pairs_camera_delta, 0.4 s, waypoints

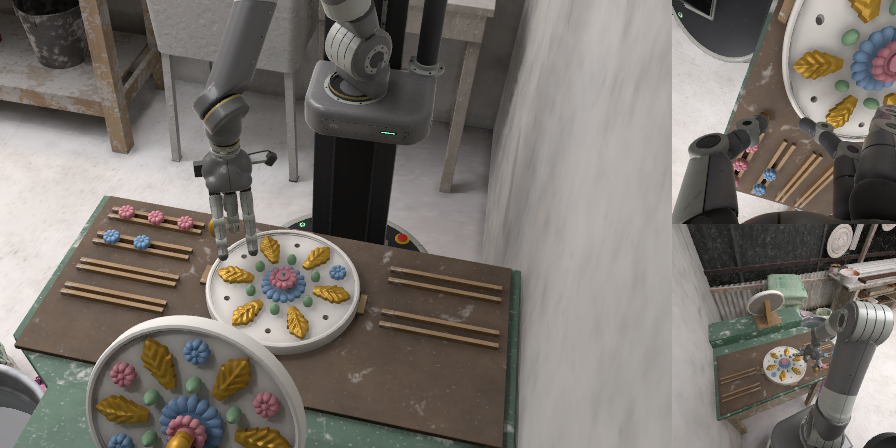R -224 -20 1544, -4 71 70, 22 69 -69, 41, tips 0 -33 176, 30 120 161, 0 31 178, -30 125 157. Camera 1959, 4 -71 -70

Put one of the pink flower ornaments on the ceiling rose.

position x=-97 y=-25 z=+30 rotation rx=+0.2 ry=+1.1 rz=+1.7 grip=-1 thumb thumb_x=+0 thumb_y=+0 thumb_z=+0 index index_x=+0 index_y=+6 index_z=-5 middle middle_x=+0 middle_y=-1 middle_z=+0 ring ring_x=+0 ring_y=+0 ring_z=+0
